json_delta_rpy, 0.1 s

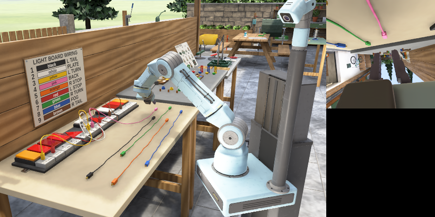R 288 -576 912, -46 -57 -68, 79 -61 -2, 22. Base. Camera 631 1047 1460, -23 -91 -33, -97 24 0

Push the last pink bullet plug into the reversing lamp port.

{"arm": {"position": {"x": -1.4, "y": -2.0, "z": -6.5}, "rotation": {"roll": -0.6, "pitch": 0.3, "yaw": 0.6}}}
